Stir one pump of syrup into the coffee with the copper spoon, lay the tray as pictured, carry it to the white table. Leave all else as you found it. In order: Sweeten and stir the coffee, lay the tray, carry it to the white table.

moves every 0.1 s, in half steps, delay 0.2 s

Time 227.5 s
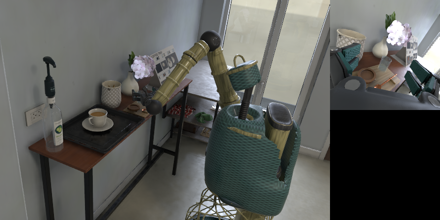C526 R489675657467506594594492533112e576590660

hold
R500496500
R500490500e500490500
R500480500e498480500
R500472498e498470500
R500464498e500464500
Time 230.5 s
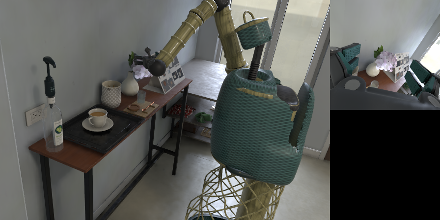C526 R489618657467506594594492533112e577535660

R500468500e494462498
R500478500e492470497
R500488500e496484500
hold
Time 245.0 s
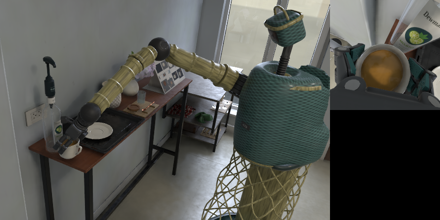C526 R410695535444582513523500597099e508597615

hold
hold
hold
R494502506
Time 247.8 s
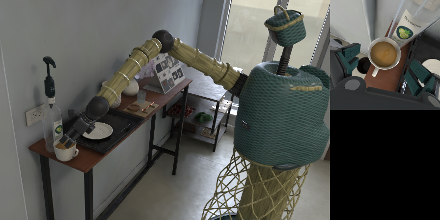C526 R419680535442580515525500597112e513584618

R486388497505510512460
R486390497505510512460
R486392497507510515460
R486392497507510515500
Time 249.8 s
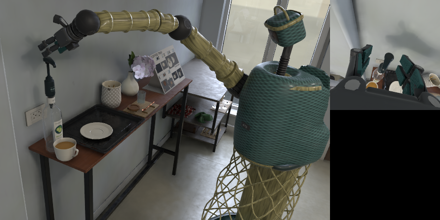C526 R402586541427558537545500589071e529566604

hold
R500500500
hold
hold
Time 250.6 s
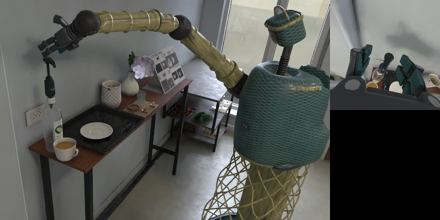C526 R402586541427557537545500589071e529566604

R473496536500500500460
R473504532500500500465
R476516526
R481530515
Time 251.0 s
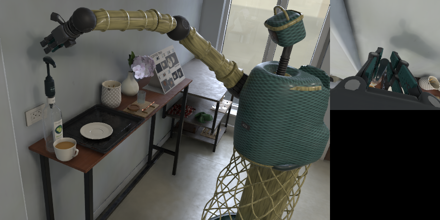C526 R396585549427557537546500589015e526568607

R487534507
R496532504
R500526502
R502526500
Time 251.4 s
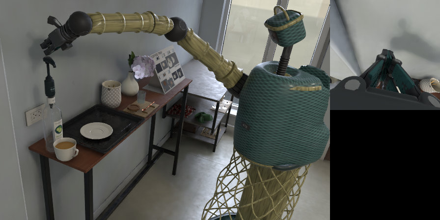C526 R392591552427558537545500589000e524570610

R500532498
R498536498
R500536498
R500536498e500502500
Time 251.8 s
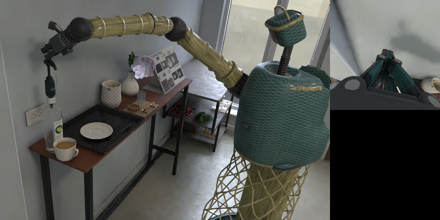C526 R393596552427557537545500589000e524570611

R500536500
R498536498
R498536498
R498530500
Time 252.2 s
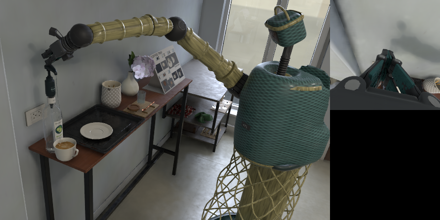C526 R393601552426557537545501589000e524570611

hold
hold
hold
hold
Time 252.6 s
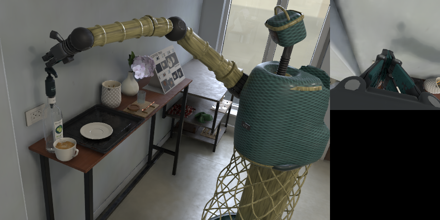C526 R393603552426556537545501589000e524570612

hold
hold
hold
hold
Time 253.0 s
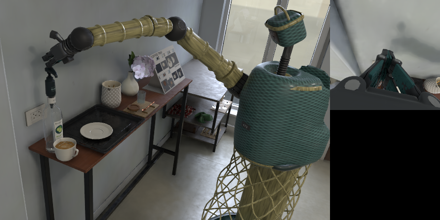C526 R393603552426556537545501589000e524570612

hold
hold
hold
hold
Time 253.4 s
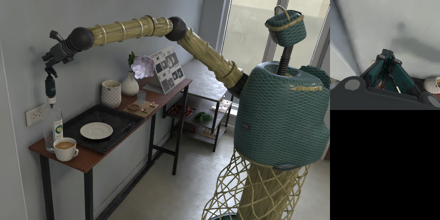C526 R393603552426556537545501589000e524570612

hold
hold
hold
hold
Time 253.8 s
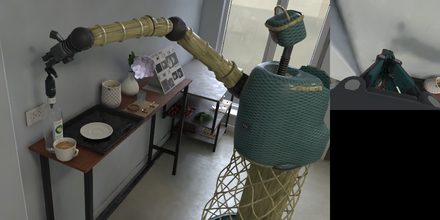C526 R393603552426556537545501589000e524570612

hold
hold
hold
hold
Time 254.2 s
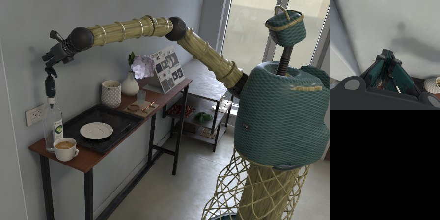C526 R393603552426556537545501589000e524570612

hold
hold
hold
R496500498
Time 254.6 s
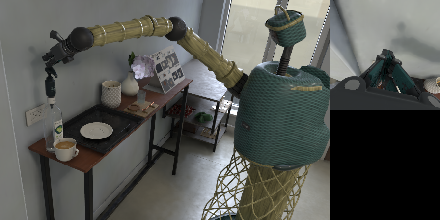C526 R393603552426556537545501589000e524570612

R496482498
R496464498
R500456498
R502450496
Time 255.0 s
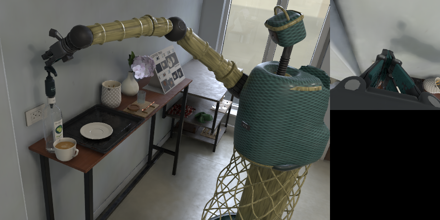C526 R393599552427557537545500589000e524570611

R511448489
R537460465
R565474443500500500540
R580496430500502500540
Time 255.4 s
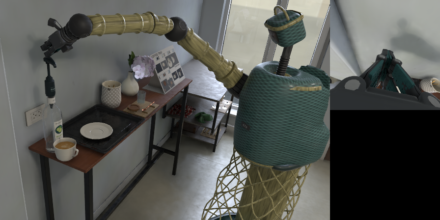C526 R394589550427558537545500589000e527568608

R580518430498504498540
R563554443496508496540
R546582457497510492540
R532600470495512492540e494518475
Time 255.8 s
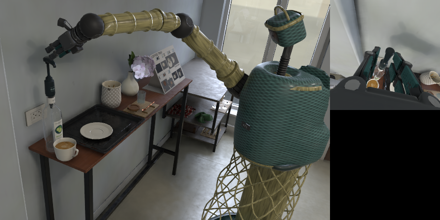C526 R412592535429559538548501588054e532564603

R526608478493512491534e490522479
R517606487493512491500e481530484
R508608495493514489500
R500612500493514489500
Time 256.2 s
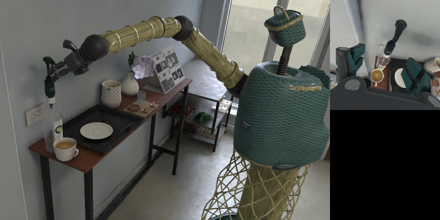C526 R417612530435564541554502584111e530568599

R496612500493512489500
R498610500493512489500
R500608500493514491500
R500612502493514491500
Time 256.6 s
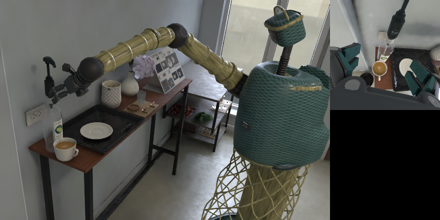C526 R417636529444571543562502578112e523579597

R498612502493512491500
R498608502493512491500
R498608502493512491500
R500604500495512492500
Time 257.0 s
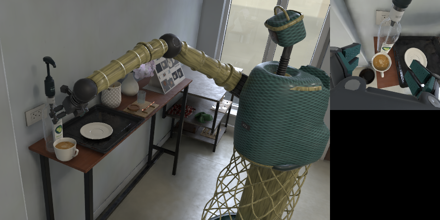C526 R416660530453576544570502571112e517591594

R498596500495512492500
R500574500494508494500
R500548500496504496500
R502520500
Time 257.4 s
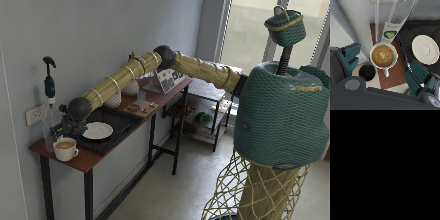C526 R415682530462581545576500565112e513605592

R502504500
hold
hold
R496516506
